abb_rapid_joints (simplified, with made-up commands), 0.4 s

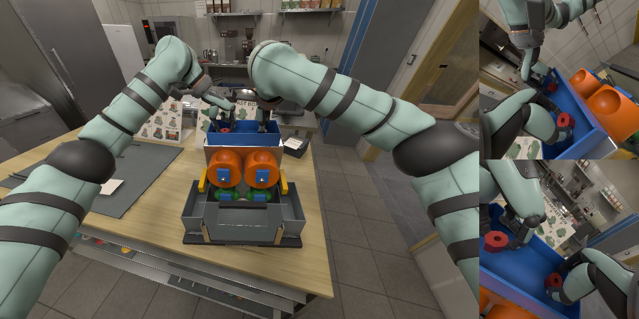R joints 101 38 -57 86 105 -126 118, 575 -49 325, 0 0 -100, 98 -19 0, 11, tips 12 23 104, 13 56 105, 6 37 53. L joints 92 36 -36 63 134 -114 1, 576 61 325, -1 0 -100, -10 100 0, 11, tips 12 -23 104, 12 -57 106, 5 -38 53. Torso joints 237. Base. Camera 158 2 553, 78 3 -63, 3 -100 -1
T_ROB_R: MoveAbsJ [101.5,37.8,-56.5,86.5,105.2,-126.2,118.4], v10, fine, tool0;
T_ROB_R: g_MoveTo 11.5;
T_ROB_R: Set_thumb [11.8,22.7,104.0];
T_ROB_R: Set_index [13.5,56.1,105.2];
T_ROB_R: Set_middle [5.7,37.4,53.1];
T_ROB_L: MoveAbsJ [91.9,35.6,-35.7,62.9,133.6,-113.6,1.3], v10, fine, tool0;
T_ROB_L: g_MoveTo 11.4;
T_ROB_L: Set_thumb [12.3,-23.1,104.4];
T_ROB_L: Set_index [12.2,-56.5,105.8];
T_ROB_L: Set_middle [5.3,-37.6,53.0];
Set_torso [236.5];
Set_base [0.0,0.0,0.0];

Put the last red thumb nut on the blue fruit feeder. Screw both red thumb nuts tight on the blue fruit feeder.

T_ROB_R: MoveAbsJ [110.9,34.7,-69.3,79.1,117.3,-134.3,143.5], v150, fine, tool0;
T_ROB_R: g_MoveTo 0.0;
T_ROB_R: Set_thumb [15.5,32.2,101.9];
T_ROB_R: Set_index [14.7,44.9,102.2];
T_ROB_R: Set_middle [5.7,37.4,52.9];
T_ROB_L: MoveAbsJ [97.4,29.4,-35.9,45.6,148.5,-130.8,-14.2], v200, fine, tool0;
T_ROB_L: g_MoveTo 0.0;
T_ROB_L: Set_thumb [13.3,-32.9,101.9];
T_ROB_L: Set_index [14.5,-42.9,101.9];
T_ROB_L: Set_middle [5.3,-37.7,52.8];
Set_base [-0.1,0.0,0.0];
